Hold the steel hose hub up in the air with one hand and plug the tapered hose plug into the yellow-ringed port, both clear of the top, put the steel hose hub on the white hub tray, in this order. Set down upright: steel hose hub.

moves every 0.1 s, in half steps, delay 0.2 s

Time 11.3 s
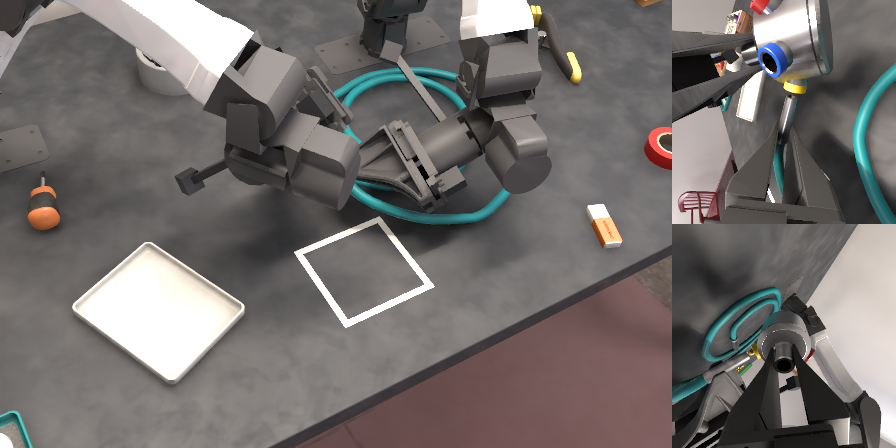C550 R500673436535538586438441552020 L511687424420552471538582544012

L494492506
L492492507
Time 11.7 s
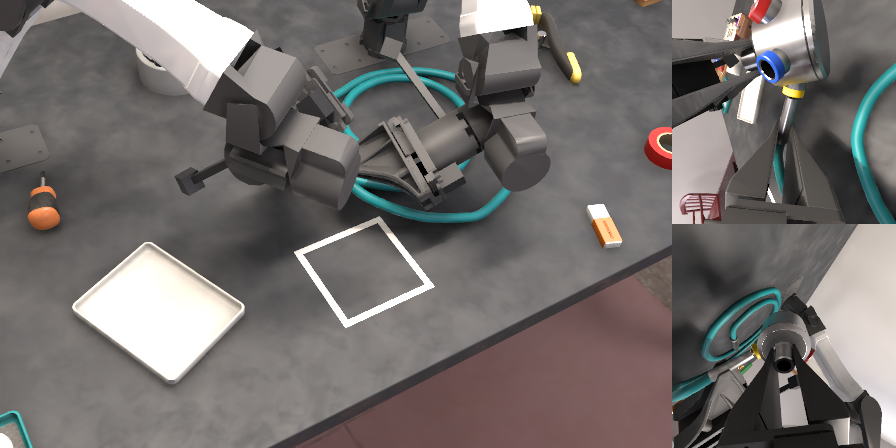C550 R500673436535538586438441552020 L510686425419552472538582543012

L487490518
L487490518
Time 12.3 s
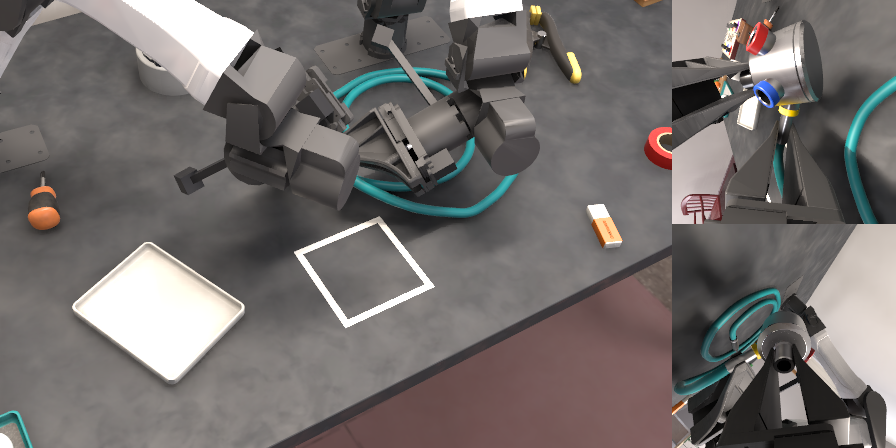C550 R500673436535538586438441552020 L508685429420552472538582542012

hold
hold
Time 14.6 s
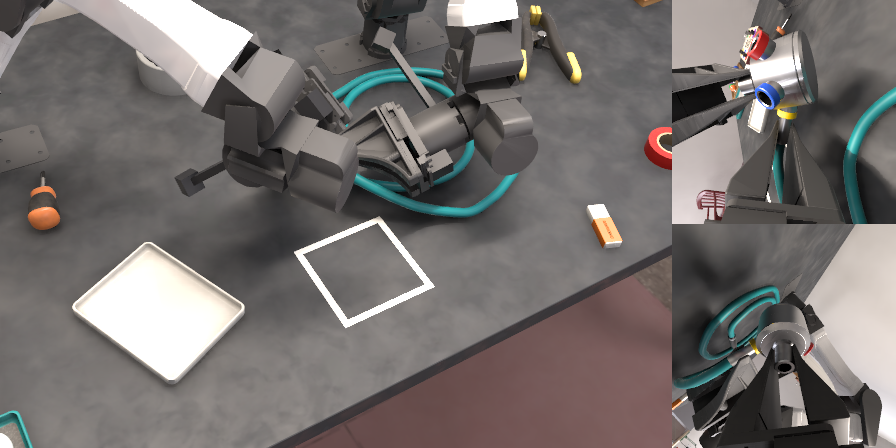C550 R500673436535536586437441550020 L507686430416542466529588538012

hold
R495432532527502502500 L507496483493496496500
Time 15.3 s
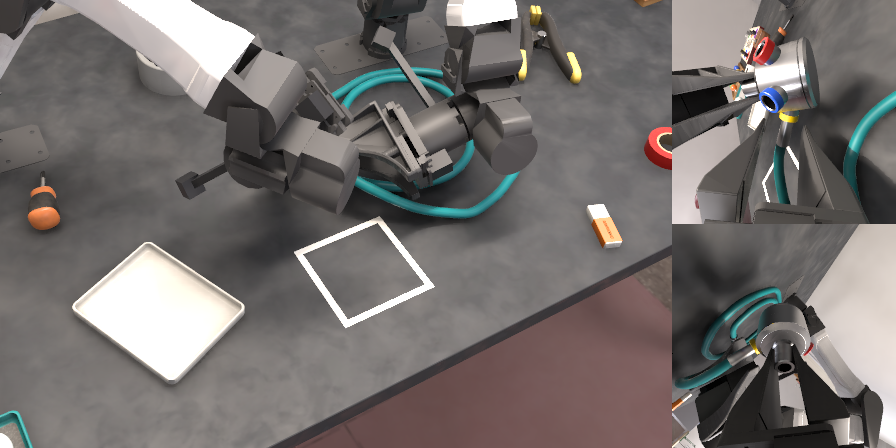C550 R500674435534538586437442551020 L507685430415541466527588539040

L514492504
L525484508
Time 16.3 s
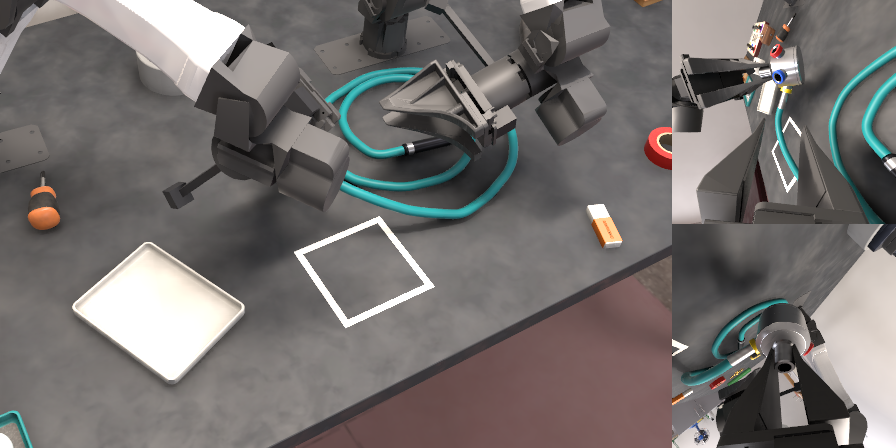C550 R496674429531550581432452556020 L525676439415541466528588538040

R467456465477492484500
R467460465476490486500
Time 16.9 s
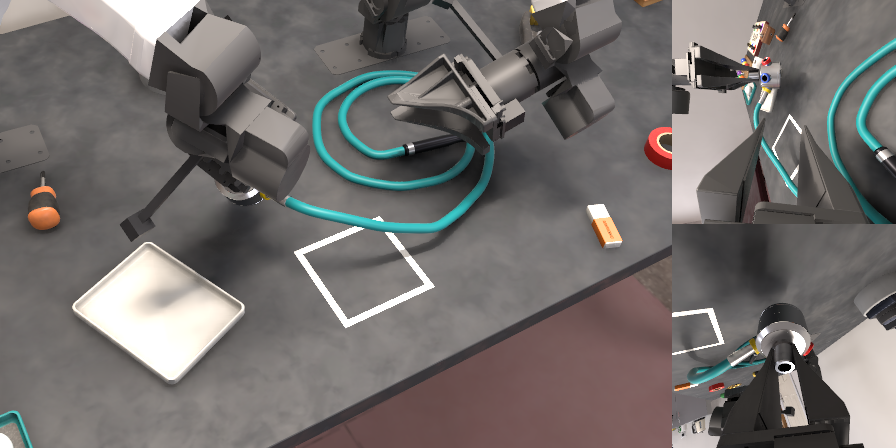C550 R484675413524574563421477557020 L526675440415541466528588538040

R467478449470486487500
R472480444468484488500
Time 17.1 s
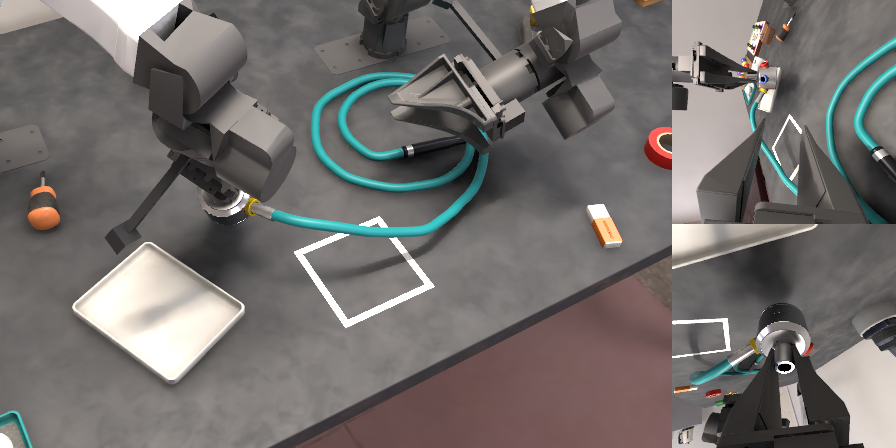C550 R480676408520581556417483554020 L526675440415541466528588538040

R471482439467482490500
R467482437466482491500
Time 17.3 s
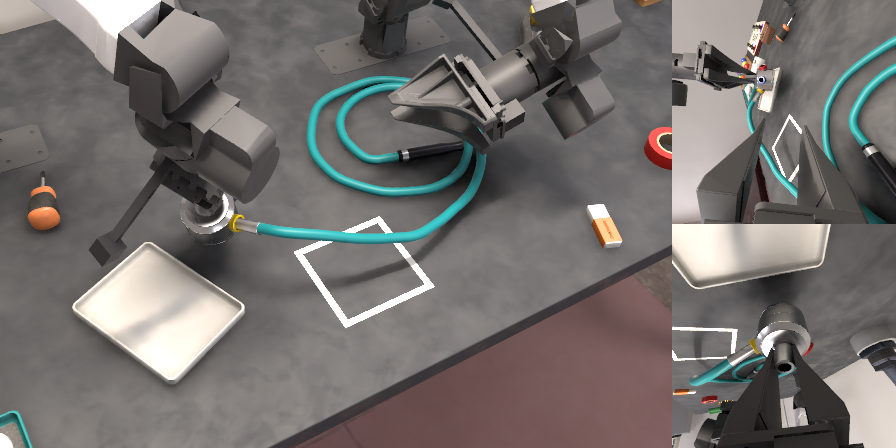C550 R476677402518586548414490550020 L526675440415541466528588538040

R466480436467480493500
R467480437469480494500
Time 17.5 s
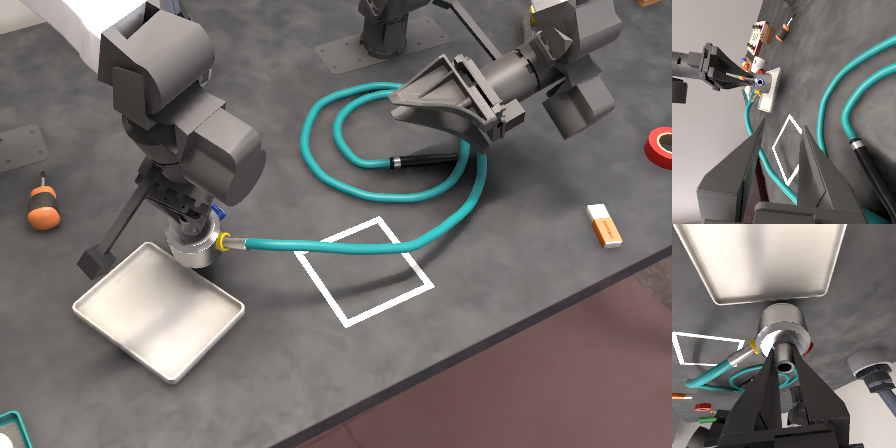C550 R472678396515591539411495544020 L526675440415541466528588538040

R475478448475484492500
R485478461481490493500
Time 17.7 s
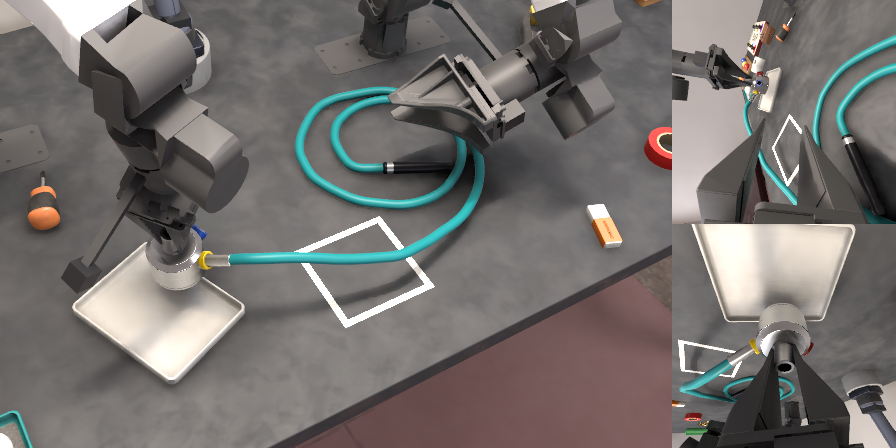C550 R468679390511595531407499538020 L526675440415541466528588538040

R497474477
R505472487492500490500
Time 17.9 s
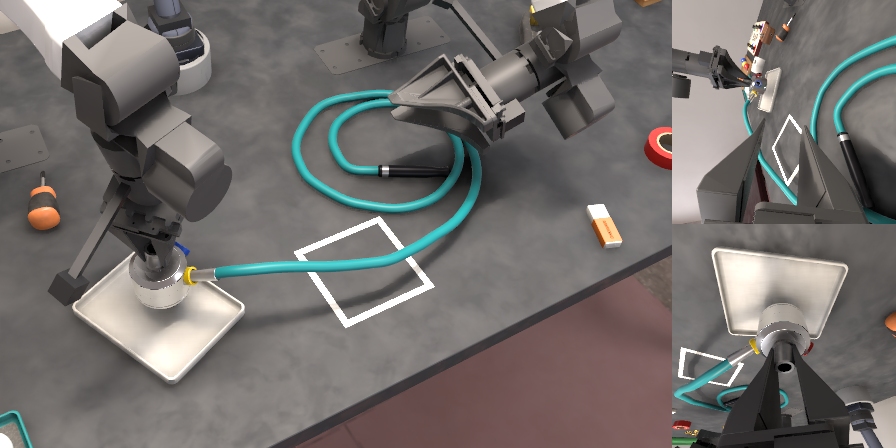C550 R465680385509596525405500532020 L526675440415541466528588538040

hold
hold
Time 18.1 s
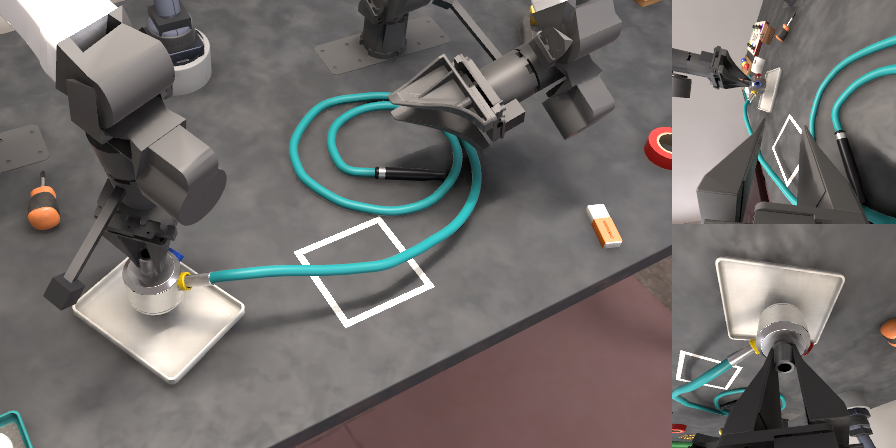C550 R464680384508597524405500531020 L526675440415541466528588538040

R508478491
R508484491493502489500
R505492491
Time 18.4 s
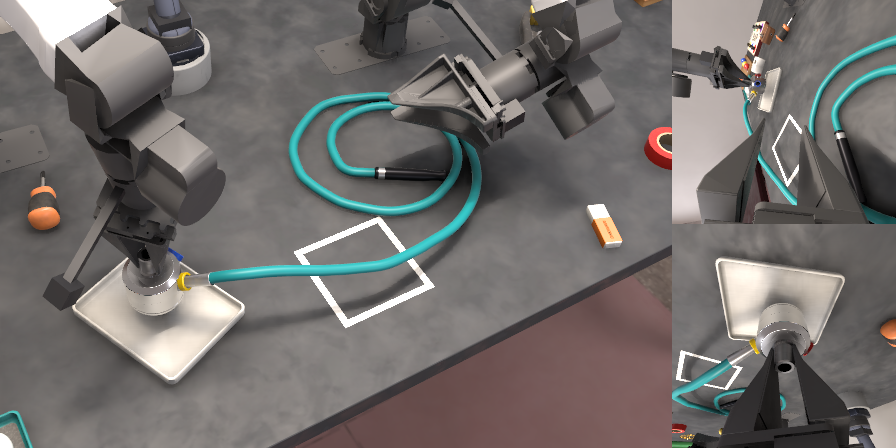C550 R464680384508597524405500531020 L526675440415541466528588538040

R503500490492504490500
R503502490
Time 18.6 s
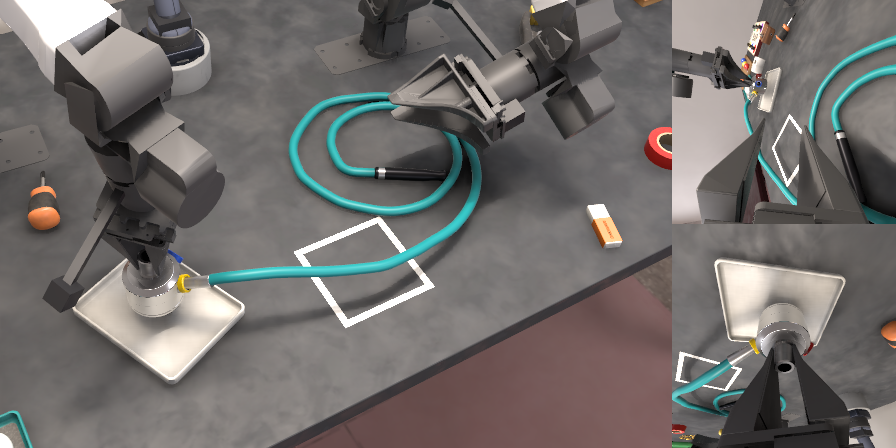C550 R464681384509597524405501531020 L526675440415541466528588538040

R503500490493504492500
R506494490494502494500
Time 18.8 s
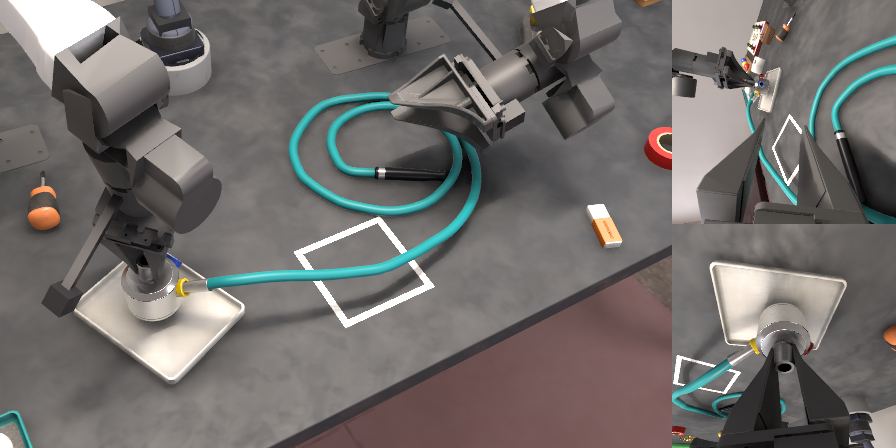C550 R463684384509597524405501532020 L526675440415541466528588538040

R506488490494502494500
R505490491496502495500
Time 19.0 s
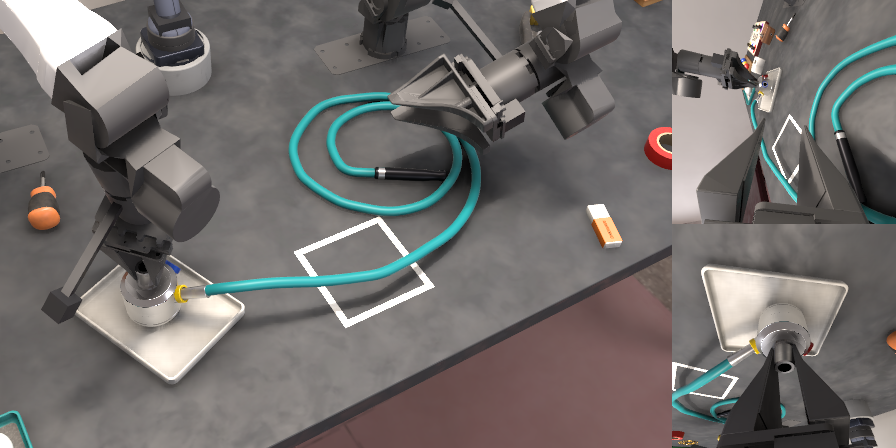C550 R463687385509597524405501532020 L526675440415541466528588538040

R503492490495502497534
hold
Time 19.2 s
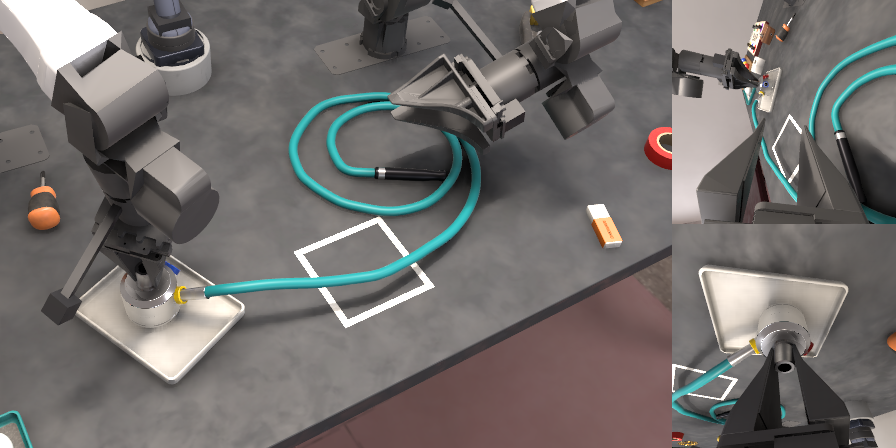C550 R463687385508597524405500532020 L526675440415541466528588538040

hold
hold
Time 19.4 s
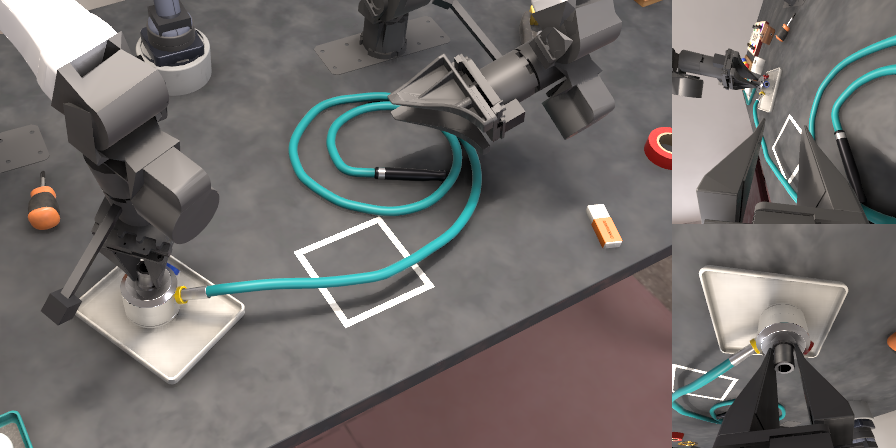C550 R463687384508597523405500532035 L526675440415541466528588538040

R504492493498502496500
hold
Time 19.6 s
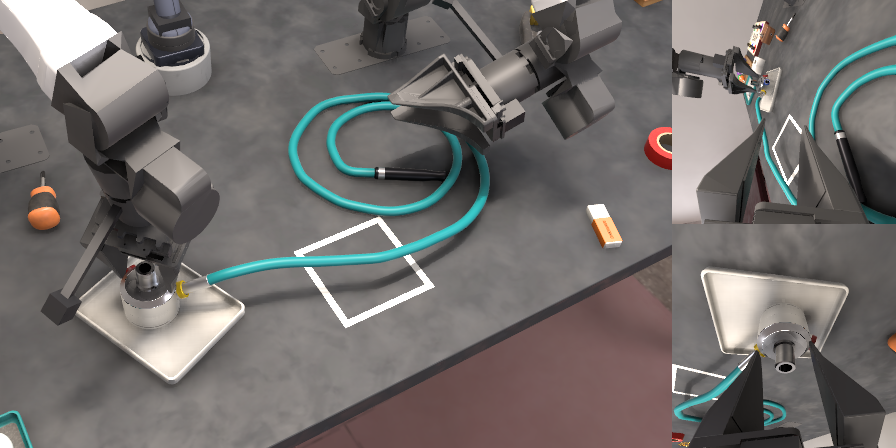C550 R463687384508597523405500532054 L526675440415541466528588538040

hold
hold
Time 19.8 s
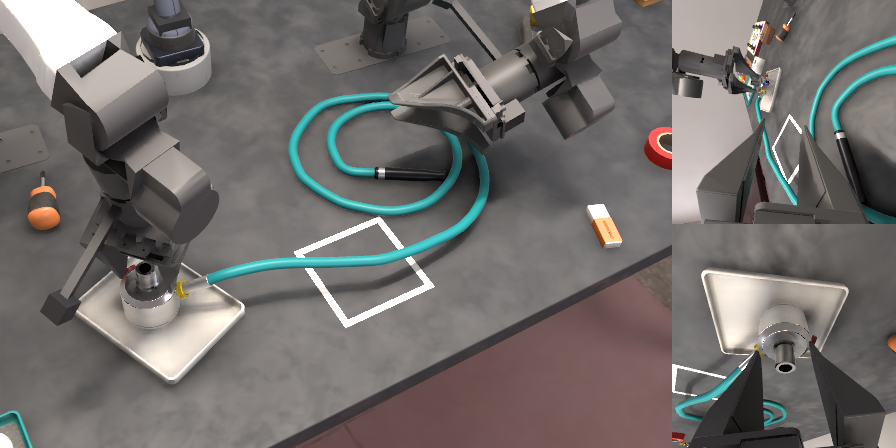C550 R463687384509597523405501532054 L526675440415541466528588538040

R501484494 L504504498503496495500
R500472493498500499500 L505506496506492490500
R497454489 L506506497513488486500
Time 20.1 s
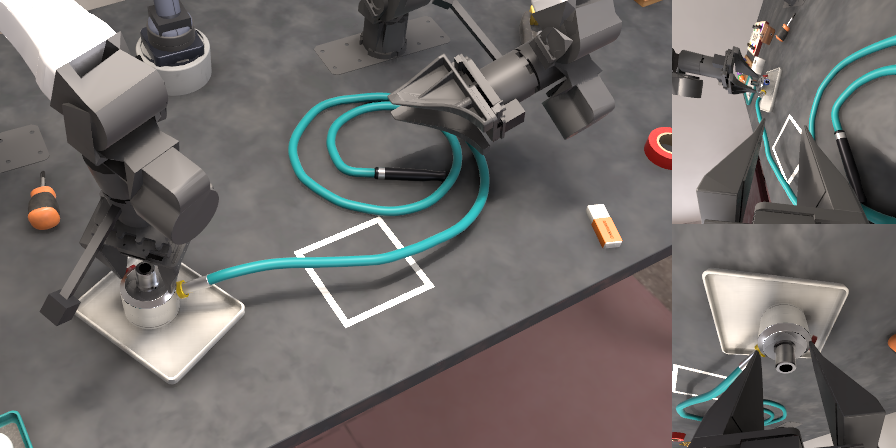C550 R463687384509597523405501533054 L526675440416542466528588539040

R494438487498500496500 L509506496517484482500
R495430488494500494500 L510508494522480478500
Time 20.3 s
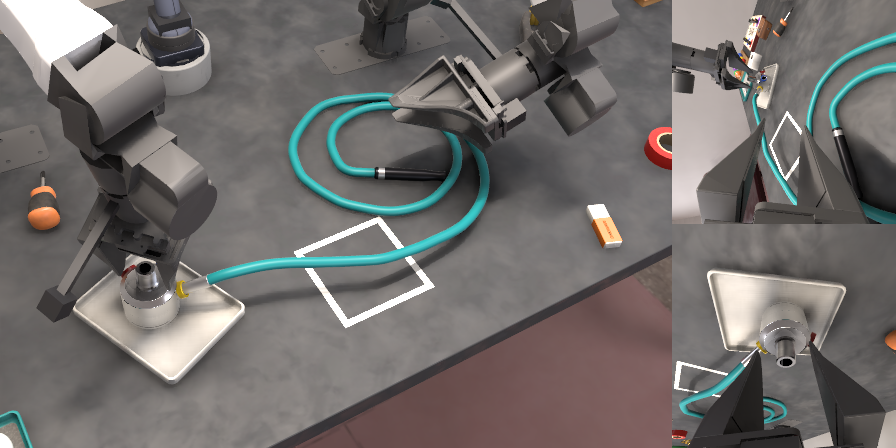C550 R462684383509597523405501532054 L527676440418546465530586542040

R497430494492500490500 L511510493523476476497
R498442496490500489500 L511510493523476476500
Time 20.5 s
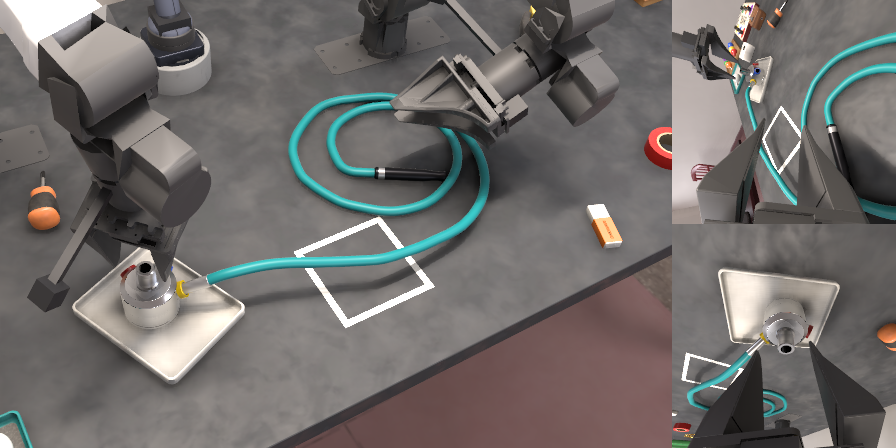C550 R462677382510597522405502533054 L528676439423553464533581549040

R499458497492500490500 L510510494523476476500
R501474498 L510512494524476475500
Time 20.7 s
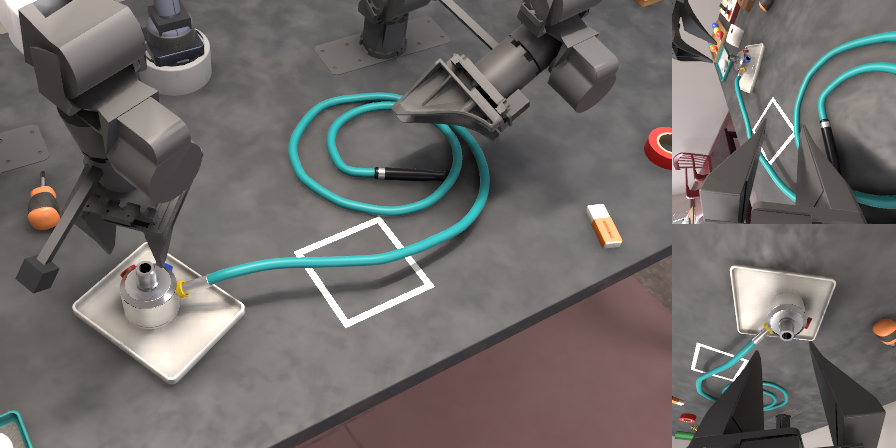C550 R462671382513597519406506532054 L529677439431562463535573558037

L512512495523478476500
R498494499 L513512494523478476500
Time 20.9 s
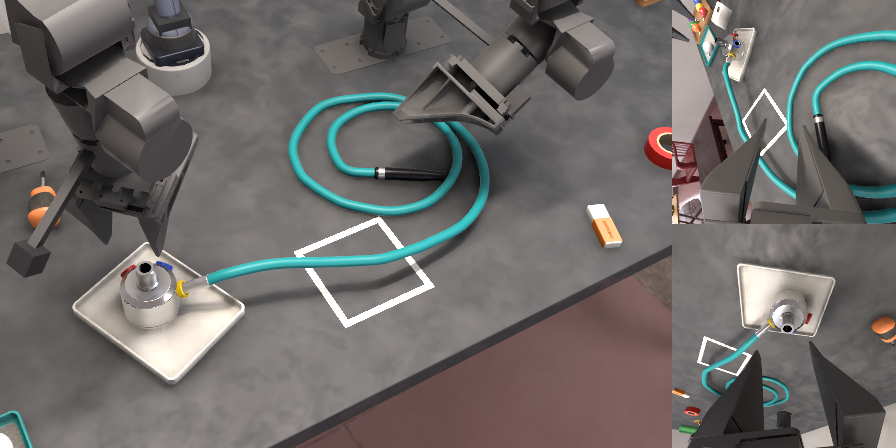C550 R462668381515597517406509532054 L530678438440571463535565567037

L513512494523476476500
L512510495523476476500
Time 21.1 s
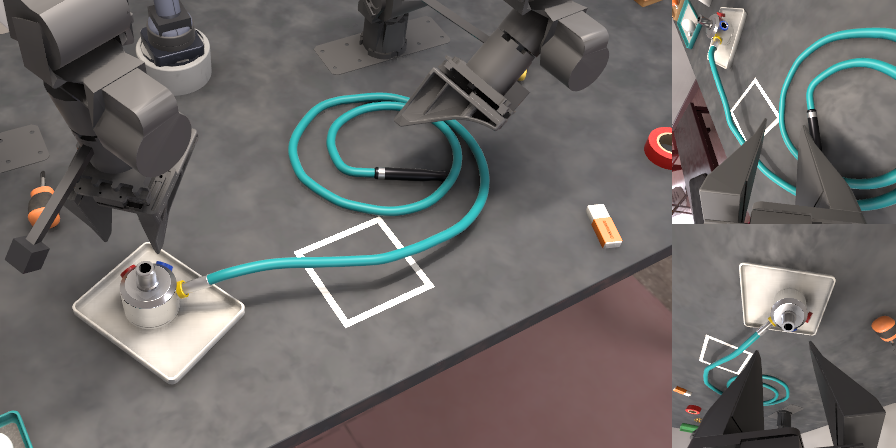C550 R462667381516597517406510532054 L531680438448578465535557575037

L511510497523476476500
L512514495523478476500
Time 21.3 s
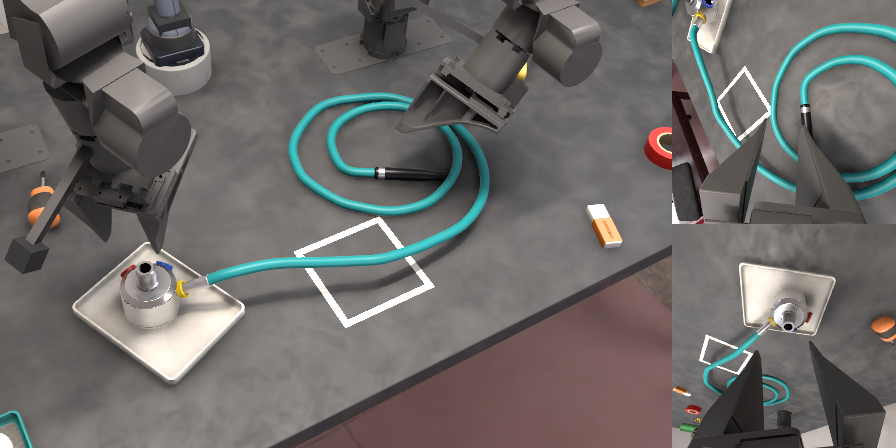C550 R462667381516597516406510532054 L532681437458585468533547582037

L512516495526478476500
L514516496526478476500
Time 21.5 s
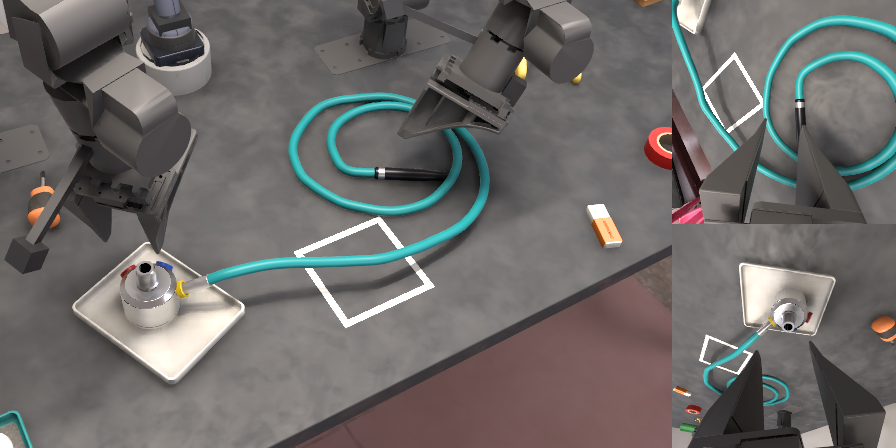C550 R462667381516597516406510532054 L533683437467590473529537588037

L514518496523478476500
L514520496523476476500
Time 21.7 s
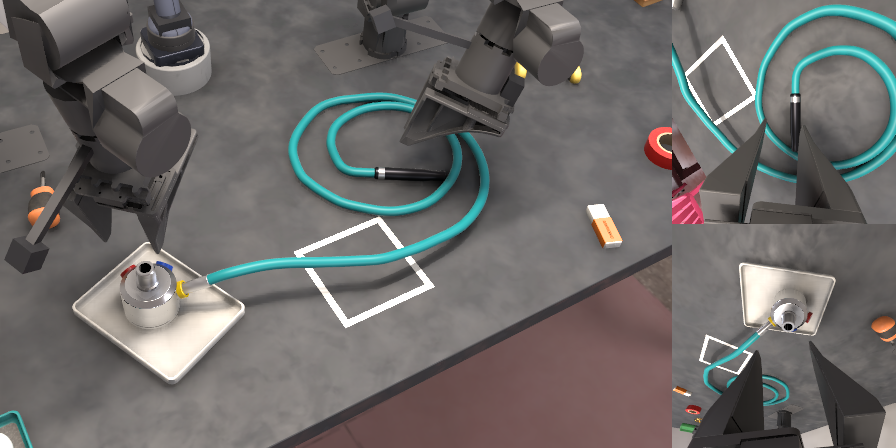C550 R462667381516597516406510532054 L534684437477595479525527593037

L513518498524476475500
L511516497523478476500
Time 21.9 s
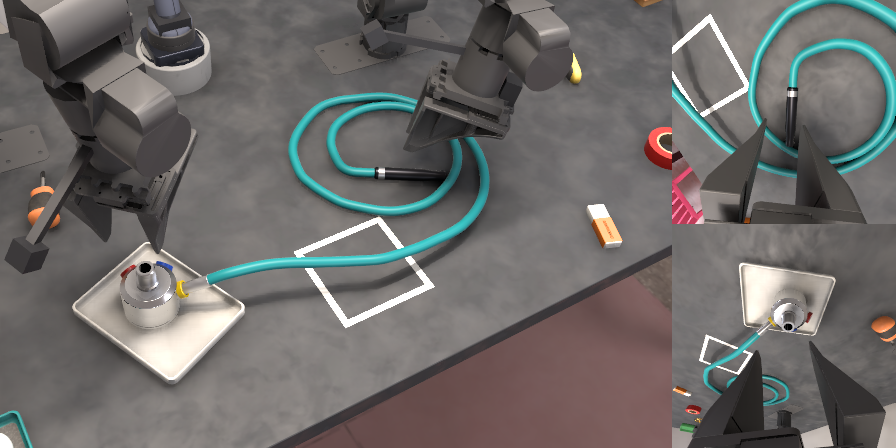C550 R462667381516597516406510532054 L536686437486598485520518596037

L511516497522480478500
L508514498516484484500
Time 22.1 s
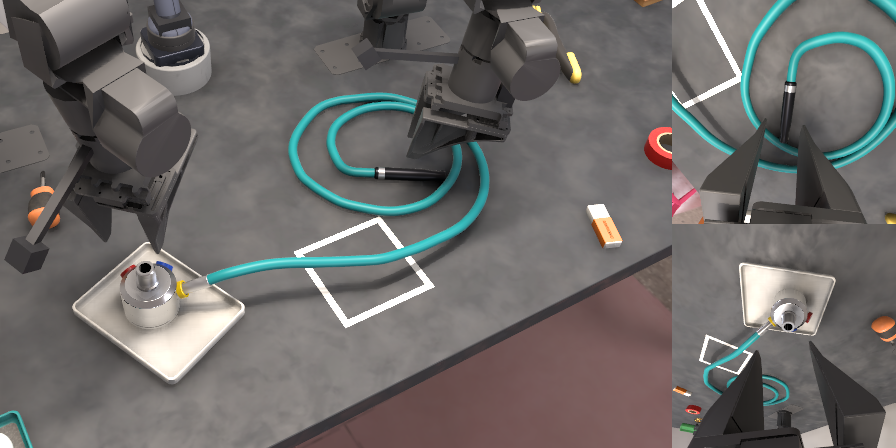C550 R462667381516597516406510532054 L537688437495600492513508599037

L505510499511490490500
L504504498506496494500
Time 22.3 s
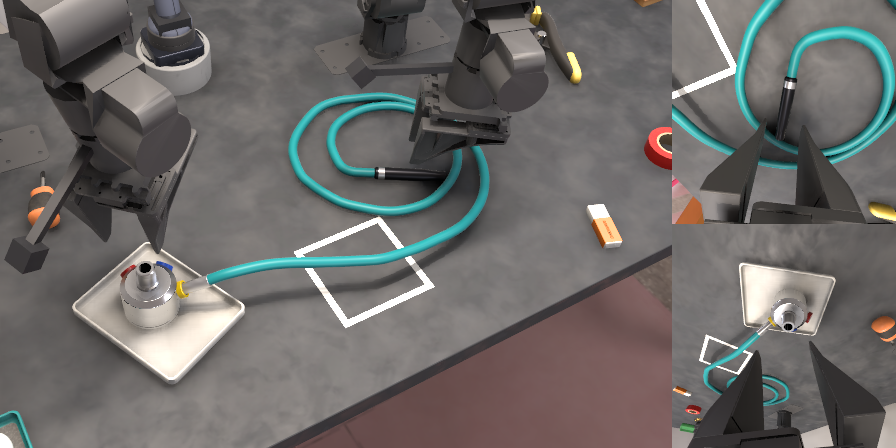C550 R462667381516597516406510532054 L538689437502600500507500600037

hold
hold
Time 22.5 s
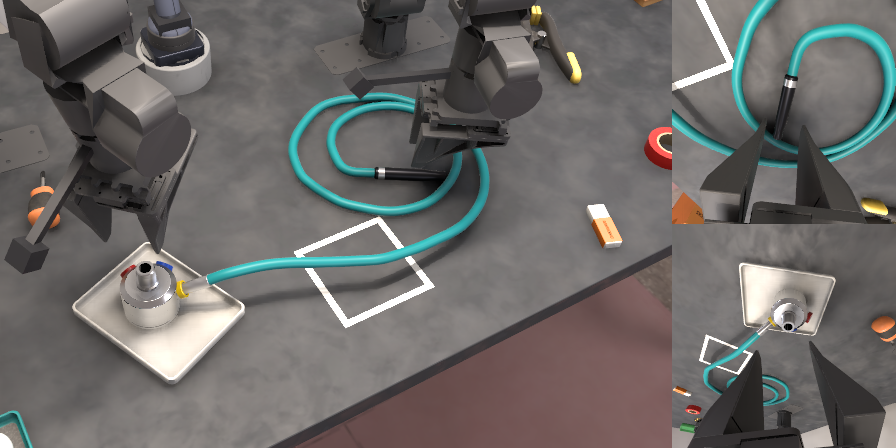C550 R462667381516597516406510532054 L538690437505600503504497600037

hold
L501508498498498499500
L504516498
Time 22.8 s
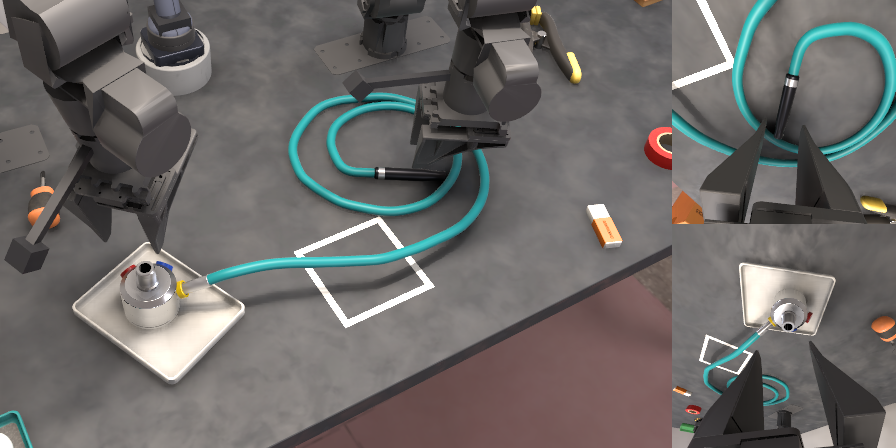C550 R462667381516597516406510532054 L538690436506600503504497600037

L502526501
L501530503500500500500
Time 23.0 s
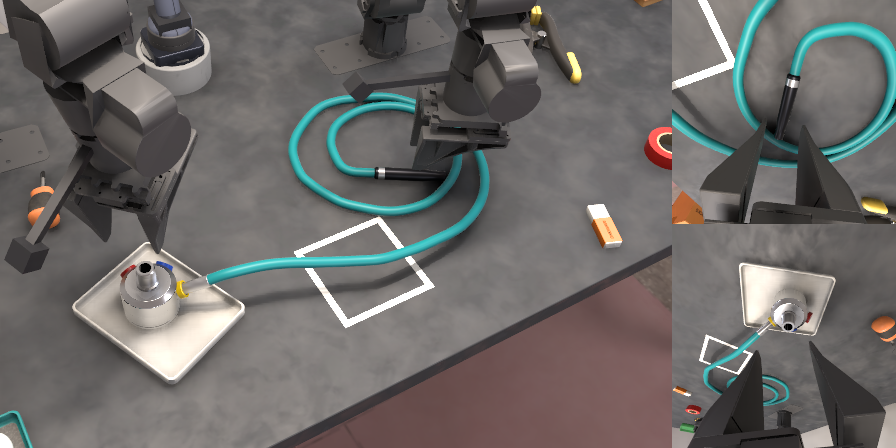C550 R462667381516597516406510532054 L539691436506600502503498600037

L501532503
L499532502500500500500
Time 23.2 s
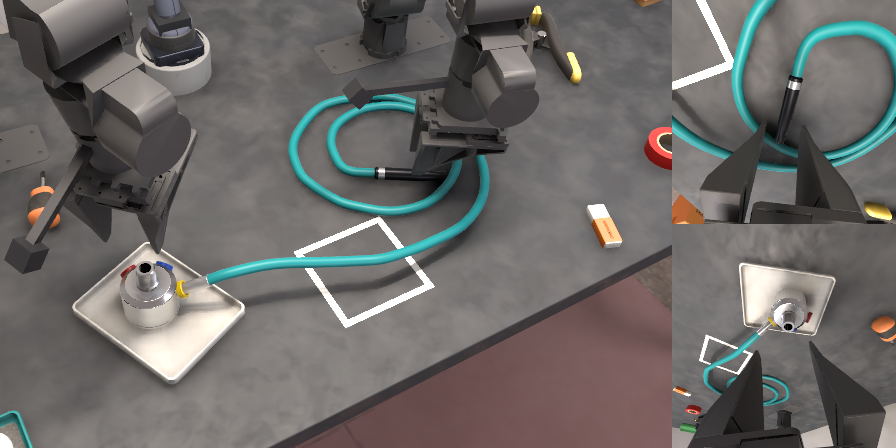C550 R462667381516597516406510532054 L539694436506600502503498600037

L501530503
L502526504
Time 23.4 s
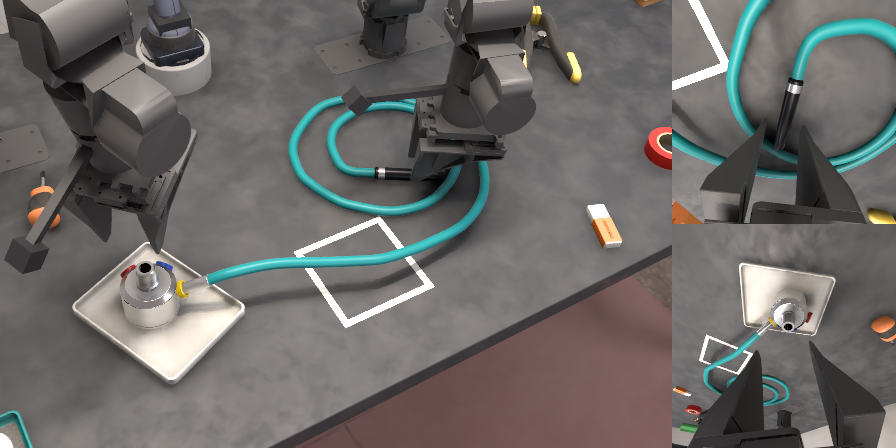C550 R462667381516597516406510532054 L539696436506600502503498600037

L501520503
L500514500
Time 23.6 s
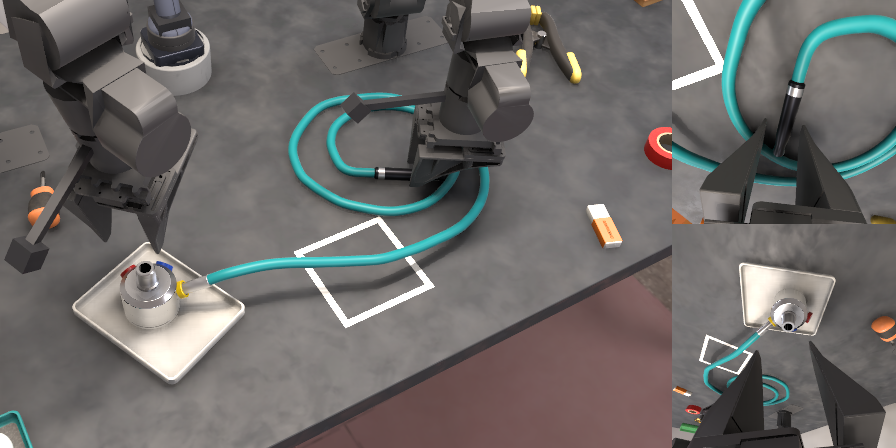C550 R462667381516597516406510532054 L539699436506600501503498600037

hold
hold
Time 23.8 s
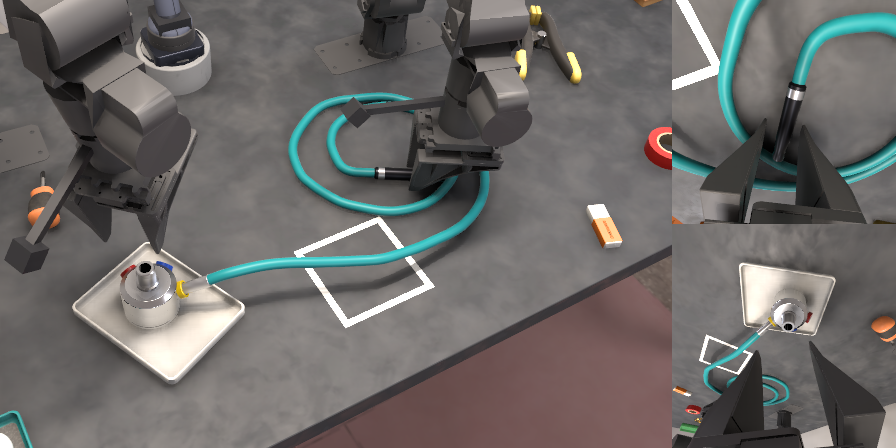C550 R462667381516597516406510532054 L539701436506600501503498600037

L501504503500500500473
hold
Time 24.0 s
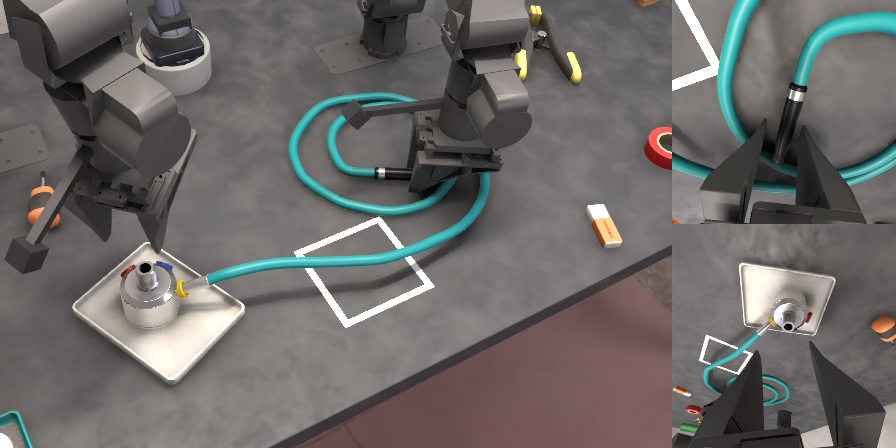C550 R462667381516597516406510532054 L539701436506600501503498600037

L501504505
hold
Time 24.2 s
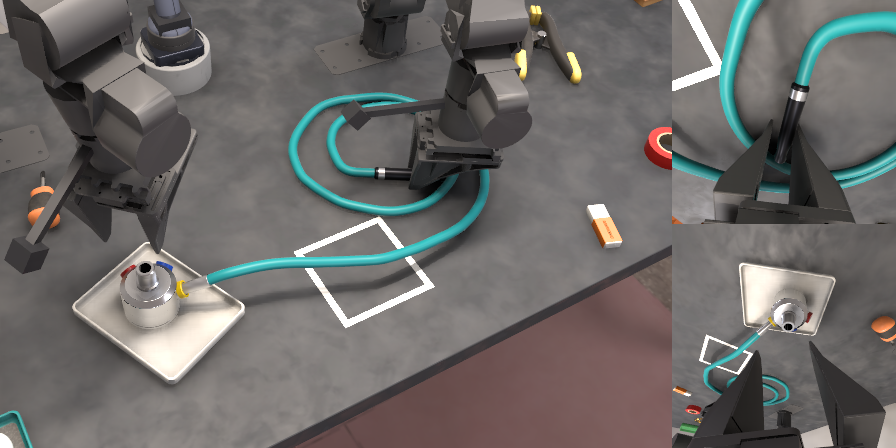C550 R462667381516597516406510532054 L539701436506600501503499600016

L500504504502500501493
hold
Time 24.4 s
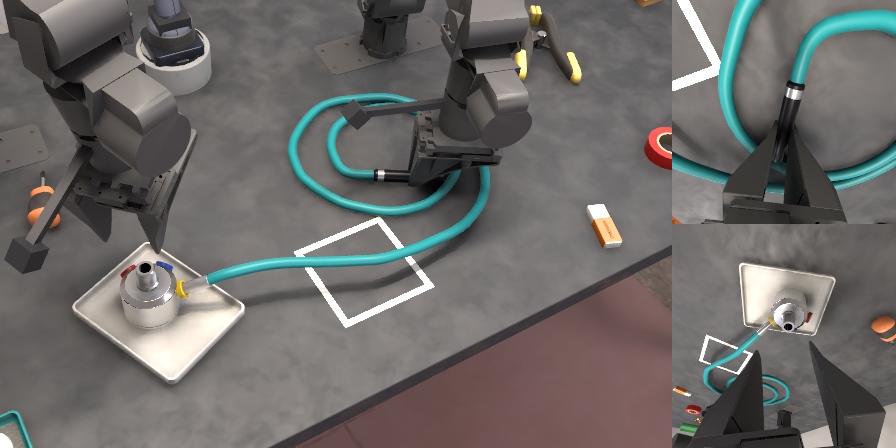C550 R462667381516597516406510532054 L539701436506600501503499600015

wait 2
L500488507502498501500
L502470513502494501500
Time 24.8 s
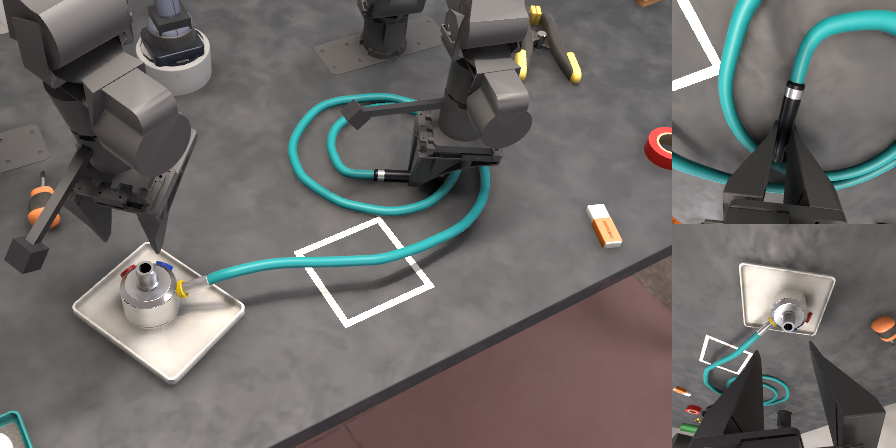C550 R462667381516597516406510532054 L539701436506600501503499600015

L504444521500486500500
L508430530498478499500
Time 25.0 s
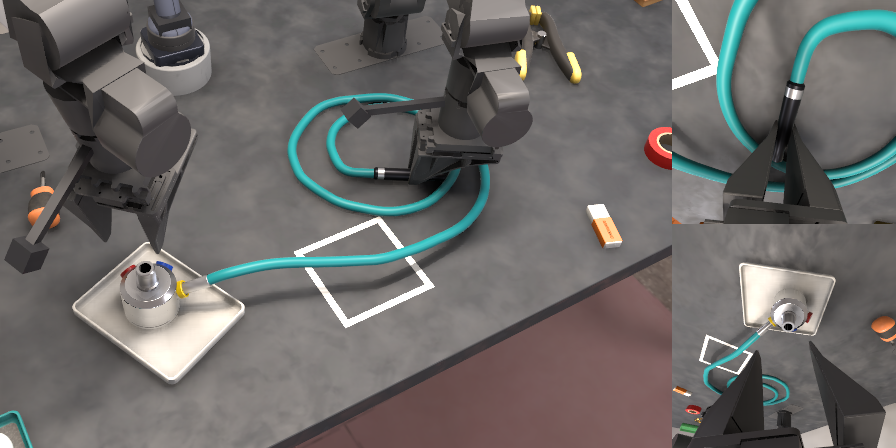C550 R462667381516597516406510532054 L539700437506600502502498600015

L511456541497470498500
L510496550498466499500
